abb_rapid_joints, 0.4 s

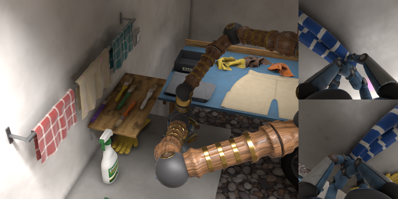R joints 44 79 -115 110 68 -70 62, 595 -162 947, 4 1 -100, 98 18 4, 0, tips 0 -1 171, -27 0 110, 0 17 181, 15 0 140. L joints 33 78 -115 112 67 -72 96, 553 62 947, 3 0 -100, -98 -19 -3, 1, tips 0 8 176, -27 0 110, 0 -13 180, 12 0 140. Torso joints 504. Base. Camera 279 1205 2206, 27 -76 -59, -95 -32 -1
T_ROB_R: MoveAbsJ [44.1,79.2,-115.1,110.1,67.6,-69.7,62.1], vmax, fine, tool0;
T_ROB_R: g_MoveTo 0.0;
T_ROB_R: Set_thumb [0.0,-0.7,171.1];
T_ROB_R: Set_index [-26.6,0.0,110.3];
T_ROB_R: Set_middle [-0.3,16.6,181.4];
T_ROB_R: Set_ring [14.6,-0.3,139.8];
T_ROB_L: MoveAbsJ [33.0,78.1,-114.8,111.7,66.9,-72.2,96.2], vmax, fine, tool0;
T_ROB_L: g_MoveTo 0.8;
T_ROB_L: Set_thumb [0.0,7.6,176.5];
T_ROB_L: Set_index [-26.9,-0.1,110.1];
T_ROB_L: Set_middle [0.2,-12.8,179.6];
T_ROB_L: Set_ring [12.2,0.2,139.6];
Set_torso [503.8];
Set_base [0.0,0.0,0.0];

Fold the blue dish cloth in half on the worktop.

T_ROB_R: MoveAbsJ [43.6,81.4,-112.0,110.0,73.3,-72.3,60.2], vmax, fine, tool0;
T_ROB_R: Set_thumb [0.0,-0.9,171.7];
T_ROB_R: Set_index [-25.5,0.0,113.4];
T_ROB_R: Set_middle [-0.3,5.3,175.6];
T_ROB_R: Set_ring [20.5,-0.3,129.7];
T_ROB_L: MoveAbsJ [33.4,80.9,-112.1,112.3,72.3,-73.4,94.2], vmax, fine, tool0;
T_ROB_L: g_MoveTo 0.0;
T_ROB_L: Set_thumb [0.0,1.7,172.8];
T_ROB_L: Set_index [-26.2,-0.2,114.3];
T_ROB_L: Set_middle [0.3,-5.5,175.8];
T_ROB_L: Set_ring [17.8,0.2,128.9];
Set_base [0.1,0.2,0.0];
